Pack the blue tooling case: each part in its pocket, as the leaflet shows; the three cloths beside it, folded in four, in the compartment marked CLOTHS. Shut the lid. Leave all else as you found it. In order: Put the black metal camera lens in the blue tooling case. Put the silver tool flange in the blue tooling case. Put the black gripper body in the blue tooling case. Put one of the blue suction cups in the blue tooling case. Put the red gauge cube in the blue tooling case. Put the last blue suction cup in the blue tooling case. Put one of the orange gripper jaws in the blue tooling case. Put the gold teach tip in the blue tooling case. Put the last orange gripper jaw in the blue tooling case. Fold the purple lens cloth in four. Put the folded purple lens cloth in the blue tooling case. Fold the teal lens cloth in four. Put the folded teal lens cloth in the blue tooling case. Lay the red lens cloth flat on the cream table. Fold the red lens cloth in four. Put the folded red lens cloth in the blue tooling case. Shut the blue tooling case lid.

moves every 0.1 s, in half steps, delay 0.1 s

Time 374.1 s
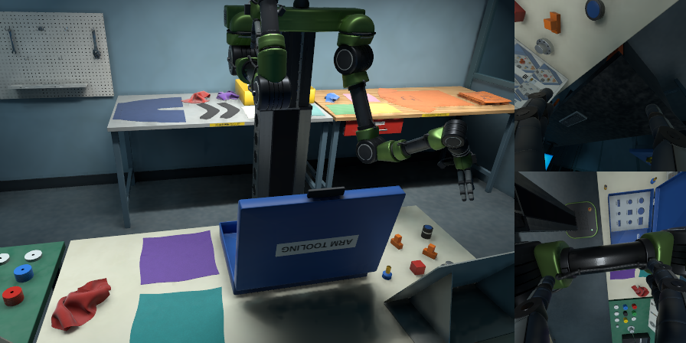C526 R502547579500600500521500402126t500425646i512574647m488574647e512571532 L695663552526590464559515579126t500575645i512426647m488426647e623651617

L419500486508544494500
L419500486508544494500
L419500486508544494500
L419502486509542496500
L421502485509542496500
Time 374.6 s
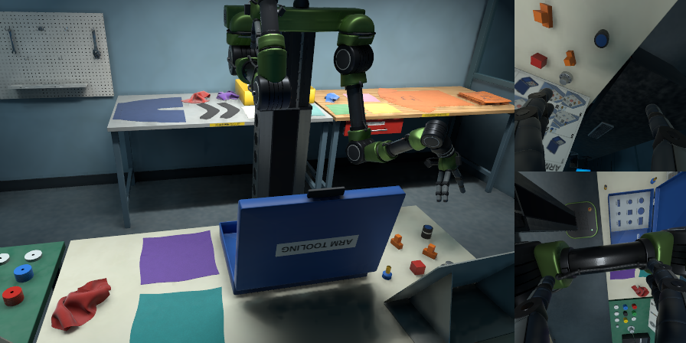C526 R502547579500600500521500402126t500425646i512574647m488574647e512571532 L678663548518591463582507557126t500575645i512426647m488426647e614654622

L422502487511542495500
L424500486508542494500
L429500488508538494500
L439500490506534495500
L453500493505526498500
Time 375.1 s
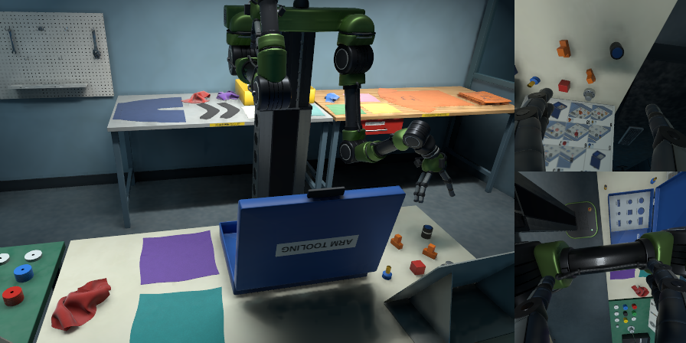C526 R502548579500600500521500402126t500425646i512574647m488574647e512572532 L662664545511593465595500530126t500575645i512426647m488426647e608656626

L467500495504520498500
L481500497
hold
L496498502
hold
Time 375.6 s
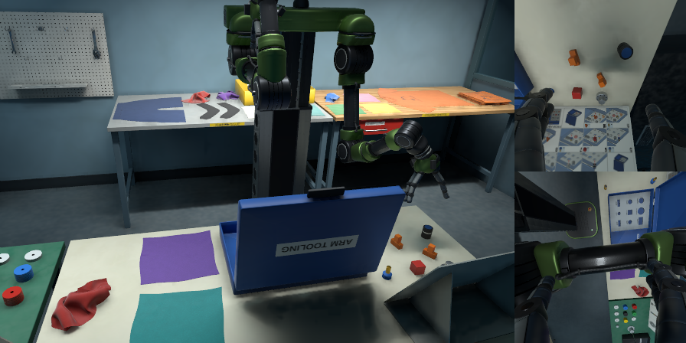C526 R502548579500600500521500402126t500425646i512574647m488574647e512572532 L655664543508594467599498517126t500575645i512426647m488426647e606657628

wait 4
L499498503
hold
hold
L502502504502504499500t500491500i500509500m500509500
L505504506504506500500t500488500i500512500m500512500
L510510509506512499500t500489500i500511500m500511500
L514514511511518500500t500489500i500511500m500511500
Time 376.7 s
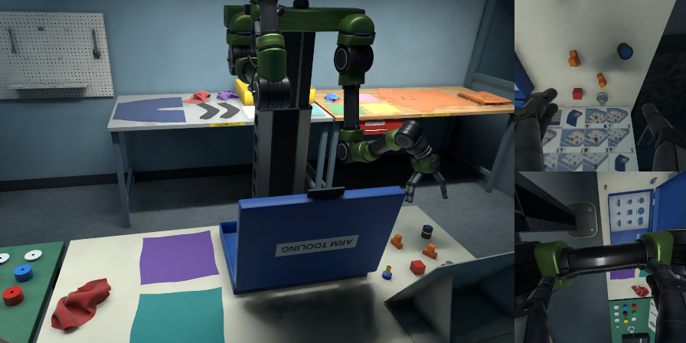C526 R502547579500600500521500402126t500425646i512574647m488574647e512571532 L655664544507594468599498515116t500567646i512434647m488434647e606657628

L519522513514526498500t500489500i500511500m500511500
L524526515517530499500t500489500i500511500m500511500
L527530516519534498500t500489500i500511500m500511500
L530530517519534498500t500489500i500511500m500511500
L530530517521536497500t500497500i500502500m500502500
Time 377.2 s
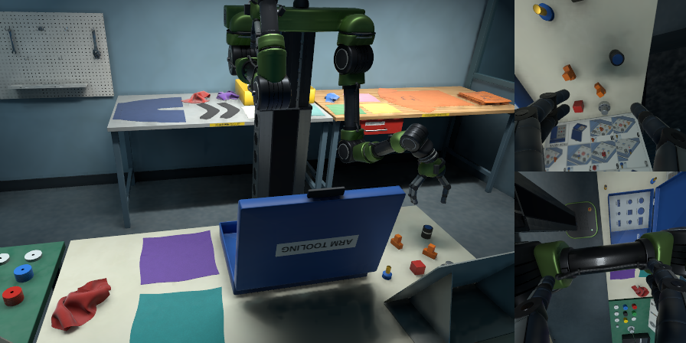C526 R502547579500600500521500402126t500425646i512574647m488574647e512571532 L659669546503597477600497497083t500551646i512450647m488450647e607657629

L528532518521536497500t500486498i500511499m500511499
L528530518521534497500t500499500i500501500m500501500
L527530516519534498500t500486498i500512499m500512499
L524526515517530499500t500502500i500499500m500499500
L519524513514526498500t500503500
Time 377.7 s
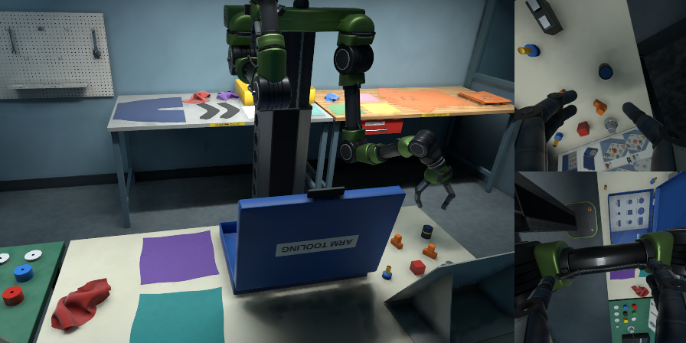C526 R502547579500600500521500402126t500425646i512574647m488574647e512571532 L665676550500600492596498471062t500539645i512460647m488460647e609656628

L514518511510520498500i500496500m500496500
L510512509508514499500
hold
hold
hold
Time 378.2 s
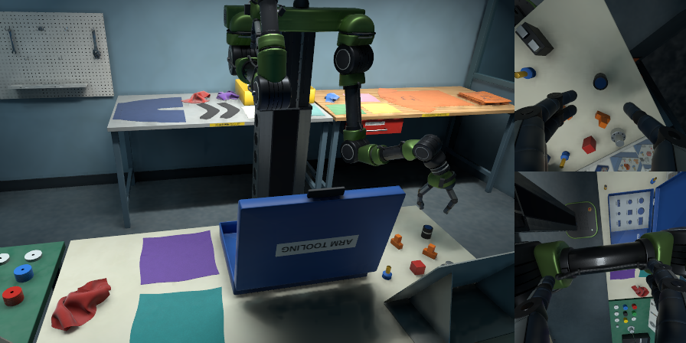C526 R502547579500600500521500402126t500425646i512574647m488574647e512571532 L669680552500600500590500457066t500542645i512459646m488459646e610656628

hold
L500510504
L501524506
L503548512
L505566515
L507582516
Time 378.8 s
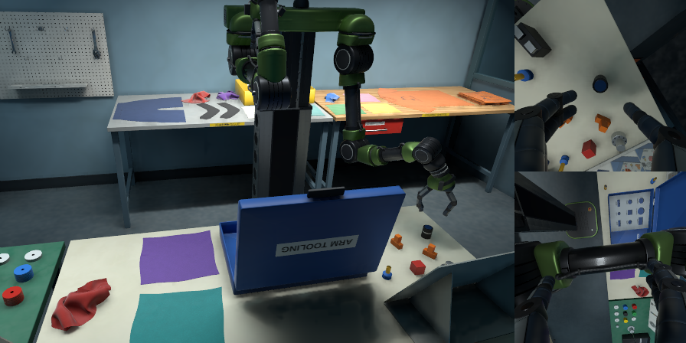C526 R502547579500600500521500402126t500425646i512574647m488574647e512571532 L669684553500600500590500457066t500542645i512459646m488459646e610656629

L507586515
L502580510
L501566506
L500552504
L499538503
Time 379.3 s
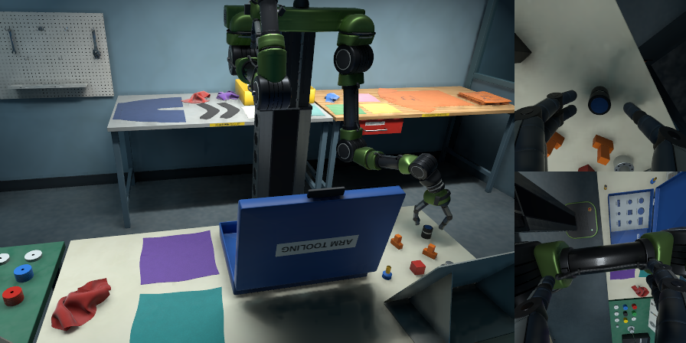C526 R502547579500600500521500402126t500425646i512574647m488574647e512571532 L670701555500600500590500457066t500542645i512459646m488459646e607657634

L499522503
L498510501
hold
hold
hold
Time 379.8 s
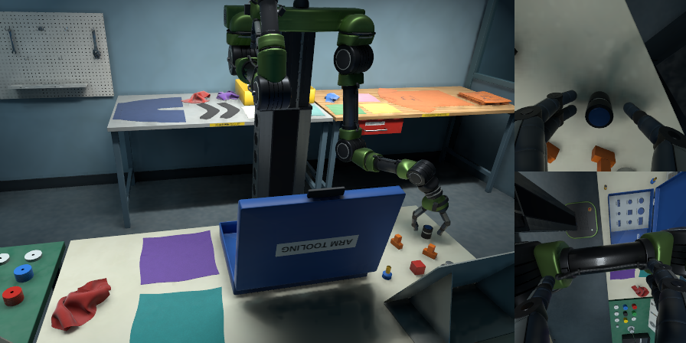C526 R502547579500600500521500402126t500425646i512574647m488574647e512572532 L670706555500600500590500457066t500542645i512459646m488459646e607658635

Lt500496500i500504500m500504500
Lt500495500i500505500m500505500
Lt500495500i500505500m500505500
Lt500495500i500505500m500505500
Lt500495500i500505500m500505500
Lt500495500i500505500m500505500
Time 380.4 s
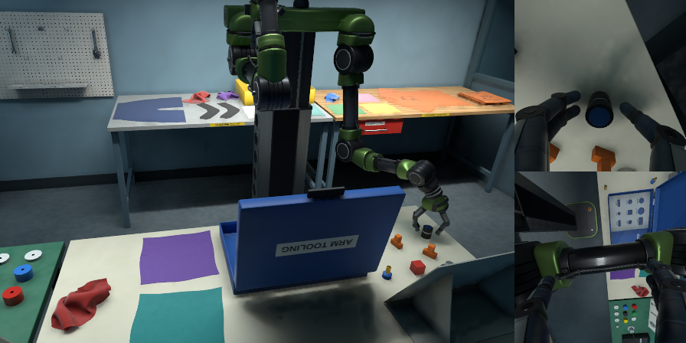C526 R502547579500600500521500402126t500425646i512574647m488574647e512572532 L670706555500600500590500457054t500536645i512465646m488465646e607658635

Lt500495500i500505500m500505500
Lt500495500i500505500m500505500
Lt500495500i500505500m500505500
Lt500495500i500505500m500505500
Lt500495500i500505500m500505500
